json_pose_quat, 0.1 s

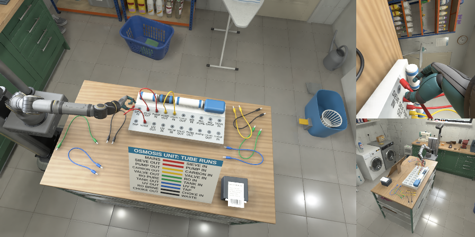R 688 95 91, 63 12 -77, 8 97 22, 17, tips 13 18 104, 13 60 105, 5 36 63. Base. Camera 1011 -502 1191, -5 45 -89, 99 14 2
{"arm": {"position": [0.688, 0.095, 0.091], "rotation": [0.327, 0.073, 0.938, 0.091], "gripper": 0.017, "thumb": [0.013, 0.018, 0.104], "index": [0.013, 0.060, 0.105], "middle": [0.005, 0.036, 0.063]}, "base": [0.000, 0.000, 0.000]}

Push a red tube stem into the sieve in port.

{"arm": {"position": [0.682, 0.094, 0.094], "rotation": [0.290, 0.107, 0.937, 0.163], "gripper": 0.018, "thumb": [0.013, 0.018, 0.105], "middle": [0.005, 0.037, 0.062]}}
